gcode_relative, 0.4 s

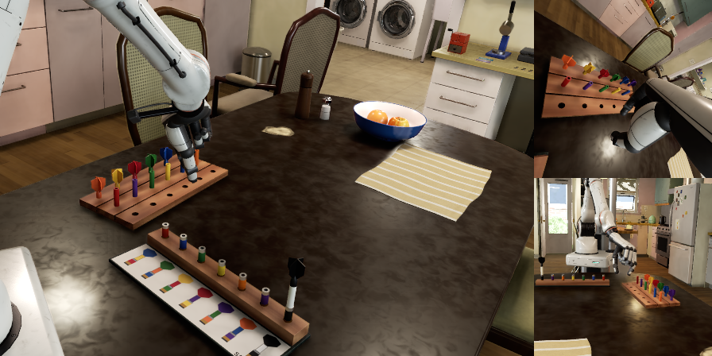R 556 361 119, 25 -6 -97, 18 98 -1, 26, tips 22 33 177, 22 99 178, 9 62 105, -14 57 94, -30 55 85. Camera 102 -638 659, 50 74 -45, 85 -51 11

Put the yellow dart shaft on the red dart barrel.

G91 G1 X3.3 Y89.9 Z0.3 A0.0 B0.0 C0.0 S25.7
